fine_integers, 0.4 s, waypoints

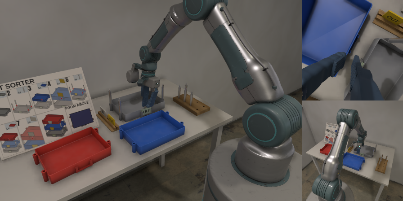R 568 215 881, -7 11 -99, 89 46 -1, 17. Camera -382 499 1465, 83 -27 -49, -31 -95 0
56799,21525,88076,-15675,-25870,-901,1660

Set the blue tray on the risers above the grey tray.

55316,23394,86068,-17601,-23900,-1730,1661
